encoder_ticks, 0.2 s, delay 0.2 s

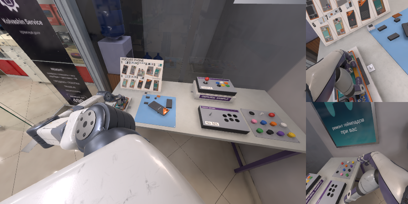R joints 79 54 -66 139 -147 88 -43, 529 -133 416, 58 58 -57, 73 -68 7, 96, tips 15 -12 123, 21 106 124, 4 106 125, -13 107 122, -28 104 102. L joints -56 38 51 90 73 -38 7, 201 690 27, 17 -18 -97, -67 -74 2, 17, tips 17 -25 107, 17 -69 107, 6 -44 74, -10 -41 66, -21 -39 59. Torso joints 812. Base. Head 57 46. Camera 94 68 671, 37 58 -72, 84 -54 0
2947,2657,1293,3625,374,3053,1561,96,15,-12,123,21,106,124,4,106,125,-13,107,122,-28,104,102,1409,2481,2631,3068,2883,1616,2126,17,17,-25,107,17,-69,107,6,-44,74,-10,-41,66,-21,-39,59,812,0,0,2048,2701,2572

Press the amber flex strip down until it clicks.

2948,2656,1293,3624,374,3054,1561,96,15,-12,123,21,106,124,4,106,125,-13,107,122,-28,104,102,1448,2459,2645,3058,2877,1582,2079,17,17,-25,107,16,-69,107,6,-44,74,-10,-41,65,-21,-38,58,812,0,0,2048,2701,2572
